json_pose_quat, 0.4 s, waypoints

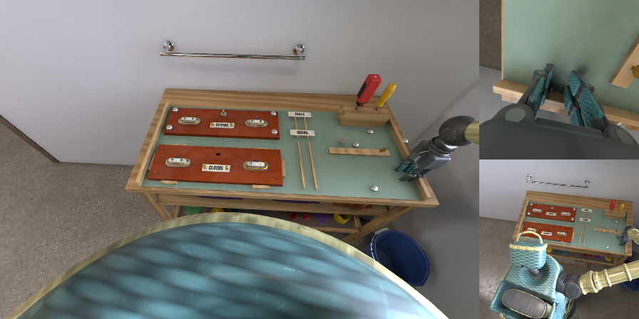R 651 -503 28, -1 -1 -100, 98 18 -1, 30. Base. Camera 120 15 700, 55 13 -82, 22 -97 0
{"arm": {"position": [0.651, -0.503, 0.028], "rotation": [0.001, -0.642, -0.767, 0.005], "gripper": 0.030}, "base": [0.000, 0.000, 0.000]}

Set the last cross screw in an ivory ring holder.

{"arm": {"position": [0.651, -0.505, 0.027], "gripper": 0.000}}
